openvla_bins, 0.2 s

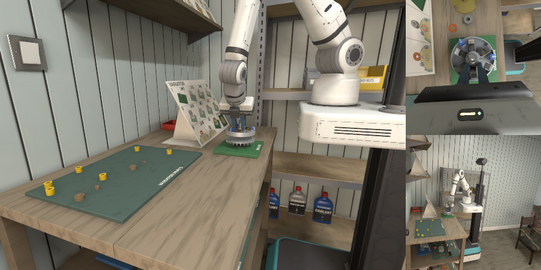R 136 -32 799, 20 71 68, 93 7 -36, 17. Base. Camera 1117, -2 -97 -26

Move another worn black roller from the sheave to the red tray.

128 128 128 128 128 128 25 128 128 128
